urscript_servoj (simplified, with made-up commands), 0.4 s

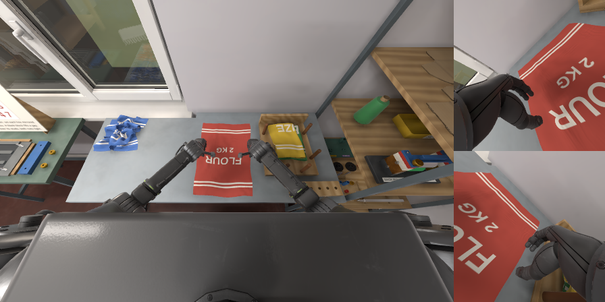R joints 11 19 -38 89 -3 -58 43, 488 -121 62, 0 0 -100, 100 0 0, 41, tips 13 12 105, 20 66 105, 5 66 106, -8 34 56, -18 33 50. L joints 14 21 -43 88 -1 -57 48, 492 123 60, 0 0 -100, -100 0 0, 41, tips 13 -13 105, 20 -66 105, 5 -66 105, -8 -34 55, -18 -33 50. Torso joints 850. Base. Head 0 62. Camera 117 0 761, 47 0 -88, 0 -100 0
right: servoj([0.1883, 0.3261, -0.6618, 1.5602, -0.0543, -1.0123, 0.7528])
right: rq_move(126)
right: set_thumb([0.013, 0.012, 0.105])
right: set_index([0.020, 0.066, 0.105])
right: set_middle([0.005, 0.066, 0.106])
right: set_ring([-0.008, 0.034, 0.056])
right: set_little([-0.018, 0.033, 0.050])
left: servoj([0.2392, 0.3747, -0.7420, 1.5421, -0.0251, -0.9950, 0.8310])
left: rq_move(127)
left: set_thumb([0.013, -0.013, 0.105])
left: set_index([0.020, -0.066, 0.105])
left: set_middle([0.005, -0.066, 0.105])
left: set_ring([-0.008, -0.034, 0.055])
left: set_little([-0.018, -0.033, 0.050])
set_torso([0.850])
set_base([0.000, 0.000, 0.0000])
set_head([0.0006, 1.0806])

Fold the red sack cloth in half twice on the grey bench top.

right: servoj([0.2030, 0.2455, -0.6677, 1.3794, -0.1459, -0.8990, 0.8130])
right: set_thumb([0.013, 0.013, 0.105])
right: set_middle([0.005, 0.067, 0.106])
right: set_ring([-0.008, 0.034, 0.055])
right: set_little([-0.018, 0.033, 0.049])
left: servoj([0.2605, 0.3628, -0.7520, 1.3768, -0.0121, -0.8447, 0.7999])
left: rq_move(126)
left: set_thumb([0.012, -0.013, 0.105])
left: set_index([0.020, -0.067, 0.105])
